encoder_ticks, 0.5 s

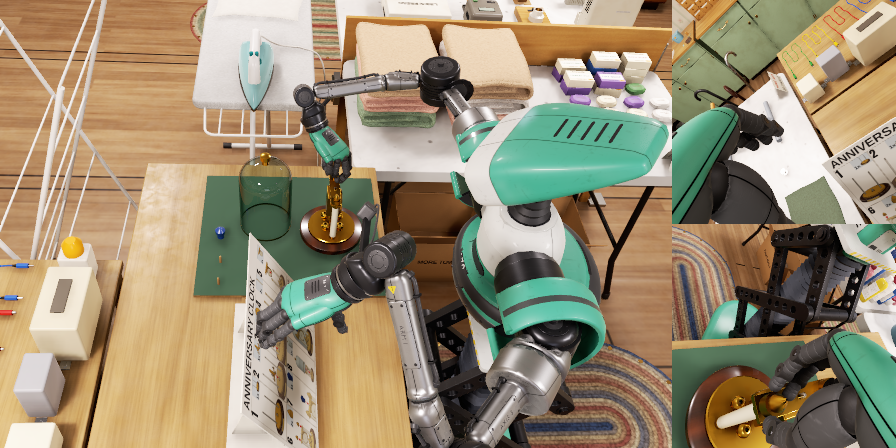R joints 89 83 -93 90 119 -105 -129, 341 -432 187, 1 2 -100, -74 67 0, 21, tips 15 28 124, 24 64 125, 7 64 125, -10 40 66, -21 39 60. L joints 89 53 -36 113 73 -115 45, 437 240 492, 0 0 -100, -100 0 0, 96, tips 15 12 123, 21 -106 124, 4 -106 125, -13 -107 122, -28 -104 102. Torso joints 293. Base. Camera 473 801 1336, -8 -67 -73, -100 4 7
3063,2987,990,3067,3396,850,577,21,15,28,124,24,64,125,7,64,125,-10,40,66,-21,39,60,3061,2655,1640,3338,2884,743,2557,96,15,12,123,21,-106,124,4,-106,125,-13,-107,122,-28,-104,102,293,0,0,2048

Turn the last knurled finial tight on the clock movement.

3079,2991,971,3061,3407,862,607,15,15,31,124,24,60,126,7,59,126,-10,40,66,-21,39,59,3061,2655,1640,3339,2884,744,2558,96,15,12,123,21,-106,124,4,-106,125,-13,-107,122,-28,-104,102,294,0,0,2048
